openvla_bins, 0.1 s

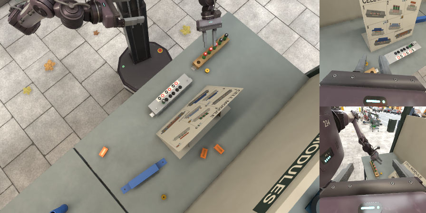R -92 -344 717, 86 -29 41, 45 81 -37, 110. L 250 -311 1021, 16 87 47, -97 22 -7, 34. Base. Camera 1976, 0 -25 -97

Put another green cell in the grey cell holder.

128 128 128 128 128 128 255 129 126 139 129 124 114 78 128 128 128
